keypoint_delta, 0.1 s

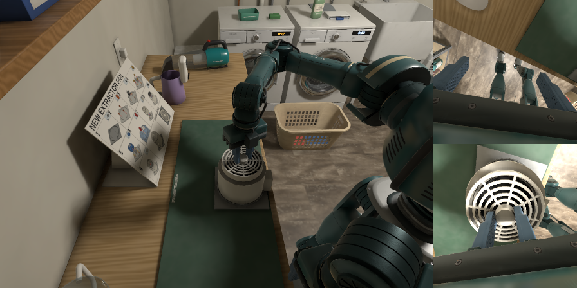R 69 551 509, -1 100 -1, 90 1 44, 30. L 138 448 90, 0 100 0, -25 0 97, 110. Base. Camera 709, -1 70 71, 100 2 0

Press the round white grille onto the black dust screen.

R500504500509500504491500496 L500500500 B500500500
